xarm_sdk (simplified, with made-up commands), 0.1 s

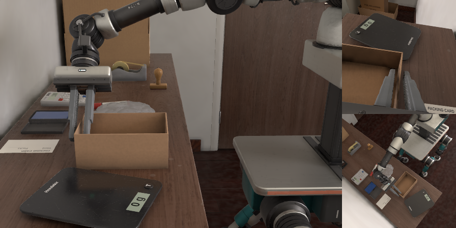R 712 264 860, 0 69 -72, 100 0 0, 19. Camera 545 1084 1210, -4 -94 -34, -100 4 1
arm.set_servo_cartesian([712.4, 264.4, 859.7, -179.9, -43.8, 89.9])
arm.set_gripper_position(126)

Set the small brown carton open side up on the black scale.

arm.set_servo_cartesian([712.3, 263.4, 859.7, -179.9, -43.8, 89.9])
arm.set_gripper_position(107)
